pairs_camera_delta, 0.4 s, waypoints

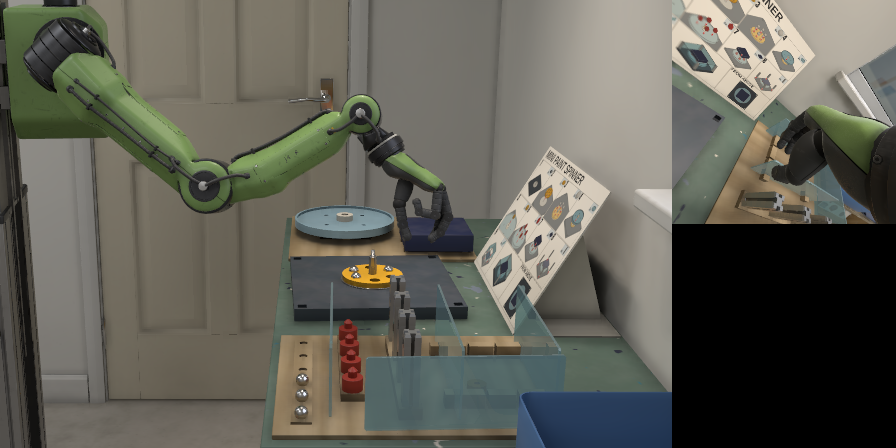R 142 16 1579, -3 100 4, 100 4 -9, 27, tips 15 26 125, 23 68 126, 6 68 126, -10 40 66. Base. Camera 627, 1 -96 -27

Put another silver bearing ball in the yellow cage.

position x=-69 y=+30 z=-71 rotation rx=+4.7 ry=+26.7 rz=+5.3 grip=+1 thumb thumb_x=+0 thumb_y=+1 thumb_z=+0 index index_x=+0 index_y=+0 index_z=+0 middle middle_x=+0 middle_y=+0 middle_z=+0 ring ring_x=+0 ring_y=+0 ring_z=+0 | base forward=+0 left=+0 turn_left=+0.0
